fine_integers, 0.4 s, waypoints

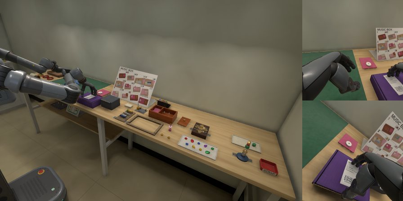R 602 0 81, -15 -3 -99, 99 3 -15, 86, tips 17 -4 123, 28 97 125, 6 100 125, -17 97 121. L 581 209 172, 20 -57 -80, -95 -32 -2, 41, tips 17 -18 123, 26 -75 125, 6 -75 124, -15 -75 121. Base. Camera -16 -1135 670, 72 53 -45, 62 -78 7
60241,-17,8095,-21222,-21840,1880,8586,1676,-362,12330,2817,9698,12468,560,10049,12475,-1705,9667,12126,58140,20941,17186,21675,-15726,7426,4070,1666,-1808,12341,2612,-7535,12490,560,-7520,12446,-1508,-7491,12125,0,0,0

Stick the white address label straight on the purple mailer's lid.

58820,868,8444,-23521,-18118,2161,8439,1691,-356,12334,2846,9768,12412,560,9811,12478,-1662,9691,12122,58135,20965,17200,21666,-15746,7406,4099,1633,-1799,12342,2639,-7540,12489,560,-7465,12477,-1500,-7501,12122,0,0,-3
